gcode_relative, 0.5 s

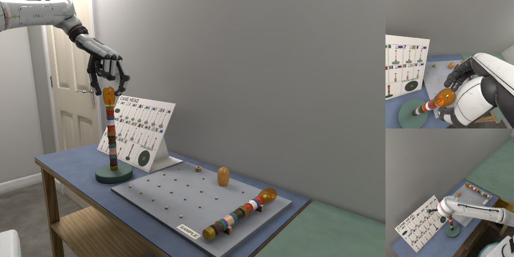R 512 285 332, -1 -2 -100, 80 -60 0, 50, tips 21 32 176, 33 102 178, 9 103 178, -14 58 85, -31 57 77. Base. Camera 220 -689 429, 54 80 -24, 83 -56 0

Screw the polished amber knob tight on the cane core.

G91 G1 X0.8 Y-0.7 Z-1.1 A0.4 B0.3 C44.4 S49.8
M100 (ring) 0.1 0.1 2.6
M100 (little) 0.3 0.3 0.6
